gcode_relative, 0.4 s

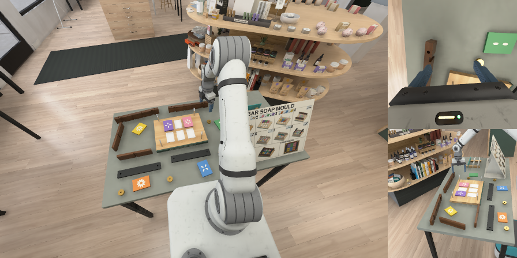R 660 -63 898, 0 0 -100, -93 -36 0, 96. Base. Camera -4 137 1563, 59 -11 -80, -18 -98 0

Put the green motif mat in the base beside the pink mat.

G91 G1 X0.9 Y0.0 Z-0.8 A0.0 B0.0 C-0.2 S96.0
M100 (base) -9.1 0.3 -0.2
